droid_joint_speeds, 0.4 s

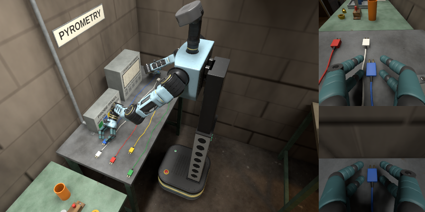R joints 36 32 -60 54 4 -88 -148, 485 -482 884, 0 -82 -57, -100 -1 0, 33, tips 19 -25 131, 19 25 131, -19 25 131, -19 -25 131. L joints 42 25 -75 57 12 -97 -138, 486 373 885, 3 82 -57, 100 -4 0, 33, tips 19 25 131, 19 -25 131, -19 -25 131, -19 25 131. Torso joints 868. Base. Camera -180 979 1988, 29 -65 -70, -92 -40 -1

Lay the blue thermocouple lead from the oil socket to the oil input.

[0.00, 0.00, 0.00, 0.00, 0.00, 0.00, 0.01, 0.70, 0.000, 0.000, 0.000, 0.000, 0.000, 0.000, 0.000, 0.000, 0.000, 0.000, 0.000, 0.000, 0.00, 0.00, 0.00, -0.01, 0.00, 0.00, 0.00, 0.70, 0.000, 0.000, 0.000, 0.000, 0.000, 0.000, 0.000, 0.000, 0.000, 0.000, 0.000, 0.000, 0.000, 0.000, 0.000, 0.000]
